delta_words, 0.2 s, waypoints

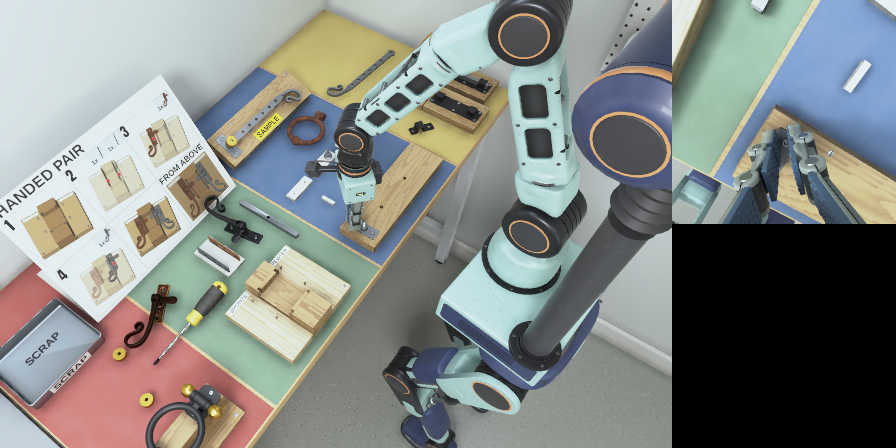R 33 1002 677, 1 100 -1, -21 1 98, 11. Base. Camera 1045, 0 83 55, 100 1 0

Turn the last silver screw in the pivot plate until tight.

R left 1 down 3 away 1 tipaway 1 cw 12 close 11 B500500500
